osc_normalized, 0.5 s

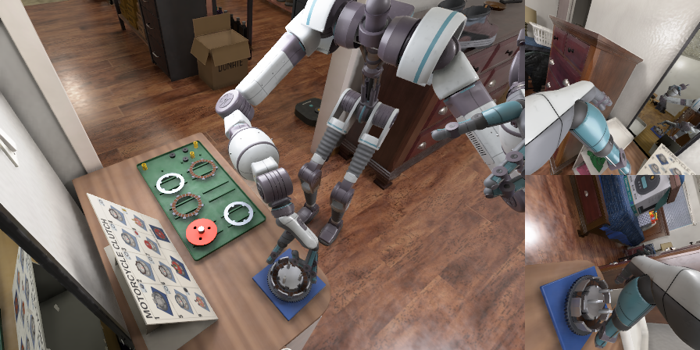R 760 213 97, 53 16 -83, -26 96 2, 78, tips 21 -9 153, 21 124 154, 9 54 93. L 598 408 557, 67 -50 -54, -64 -76 -9, 119, tips 21 13 152, 30 -130 154, 6 -130 154. Base. Camera 1135 363 899, -54 -41 -73, -64 76 5

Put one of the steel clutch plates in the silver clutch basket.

[-0.122, -0.473, 0.145, 0.062, 0.276, -0.406, -0.32, 0.000, 0.000, 0.000, 0.000, 0.000, 0.000, 0.000, 0.000, 0.000, 0.000, 0.000, 0.000, 0.000, 0.000, 0.000, -1.00, 0.000, 0.000, 0.000, 0.000, 0.000, 0.000, 0.000, 0.000, 0.000, 0.000, 0.000, 0.000]
